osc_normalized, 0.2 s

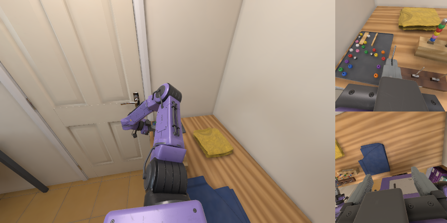R 355 46 496, 0 0 -100, 0 -100 0, 94. L 52 679 104, 82 23 -52, 15 -97 -19, 2. Base. Head 84 33. Camera 59 89 635, 9 83 -55, 99 -10 0

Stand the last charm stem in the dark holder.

[0.000, 0.000, 0.000, 0.000, 0.000, 0.000, -1.00, 0.006, -0.056, -0.067, -0.012, -0.181, -0.093, 1.00, 0.000, 0.000, 0.000, 0.000, 0.000]
